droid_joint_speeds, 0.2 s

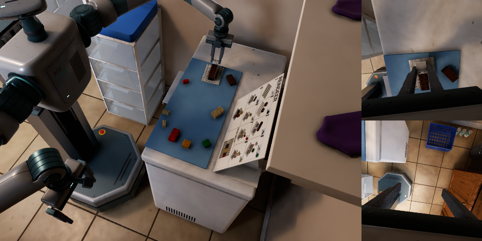R joints 131 78 -112 132 -72 98 -127, 394 -407 1083, 0 0 -100, 0 -100 0, 128. L joints 96 64 -103 88 93 -82 115, 607 510 929, 0 0 -100, 100 4 0, 30. Torso joints 702. Base. Camera 768 -540 1927, -17 52 -84, 94 34 1

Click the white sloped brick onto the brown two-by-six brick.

[0.00, 0.00, 0.00, 0.00, 0.00, 0.00, 0.00, 0.00, -0.04, -0.01, 0.00, -0.01, -0.01, 0.04, 0.00, 1.00, 0.000, 0.000, 0.000, 0.00]
